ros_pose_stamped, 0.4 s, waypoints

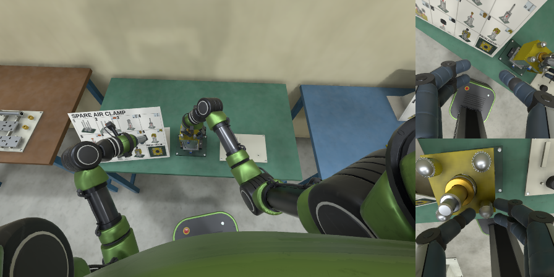R 523 -28 194, 0 0 -100, -23 -97 0, 24, tips 0 -21 145, 12 21 147, -12 20 146. L 442 203 341, 40 -2 -92, 29 -95 14, 39, tips 0 29 146, 12 -27 146, -12 -28 146. Base. Camera 95 -11 1001, 44 -8 -89, -19 -98 0
right_pose: {position: {x: 0.5231, y: -0.0275, z: 0.1943}, orientation: {x: -0.993, y: 0.115, z: 0.001, w: 0.002}}
right_gripper: {position: 0.0245}
right_thumb: {thumb_x: 0.0000, thumb_y: -0.0213, thumb_z: 0.1454}
right_index: {index_x: 0.0115, index_y: 0.0207, index_z: 0.1467}
right_middle: {middle_x: -0.0115, middle_y: 0.0198, middle_z: 0.1461}
left_pose: {position: {x: 0.4420, y: 0.2028, z: 0.3413}, orientation: {x: 0.966, y: 0.157, z: 0.201, w: 0.042}}
left_gripper: {position: 0.0393}
left_thumb: {thumb_x: 0.0000, thumb_y: 0.0288, thumb_z: 0.1457}
left_index: {index_x: 0.0115, index_y: -0.0274, index_z: 0.1463}
left_middle: {middle_x: -0.0115, middle_y: -0.0278, middle_z: 0.1465}
base: {forward: 0.0000, left: 0.0000, turn_left: 0.000}

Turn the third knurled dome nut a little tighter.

right_pose: {position: {x: 0.5495, y: -0.0332, z: 0.2592}, orientation: {x: -0.993, y: 0.115, z: 0.001, w: 0.002}}
right_gripper: {position: 0.0243}
right_thumb: {thumb_x: 0.0000, thumb_y: -0.0219, thumb_z: 0.1451}
right_index: {index_x: 0.0115, index_y: 0.0200, index_z: 0.1467}
right_middle: {middle_x: -0.0115, middle_y: 0.0193, middle_z: 0.1464}
left_pose: {position: {x: 0.4417, y: 0.2027, z: 0.3415}, orientation: {x: 0.966, y: 0.157, z: 0.201, w: 0.042}}
left_gripper: {position: 0.0399}
left_thumb: {thumb_x: 0.0000, thumb_y: 0.0289, thumb_z: 0.1457}
left_index: {index_x: 0.0115, index_y: -0.0273, index_z: 0.1462}
left_middle: {middle_x: -0.0115, middle_y: -0.0286, middle_z: 0.1467}
base: {forward: 0.0001, left: -0.0001, turn_left: 0.000}
